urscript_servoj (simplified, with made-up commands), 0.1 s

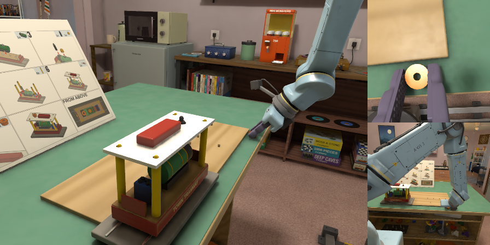R joints 51 50 -4 116 -66 -42 -145, 448 -357 16, 63 5 -78, 7 -100 0, 24. Torso joints 505. Camera 326 352 295, 40 -84 -36, -89 -45 4
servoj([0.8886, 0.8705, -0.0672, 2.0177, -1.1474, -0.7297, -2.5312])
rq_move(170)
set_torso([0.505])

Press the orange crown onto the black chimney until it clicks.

rq_move(198)
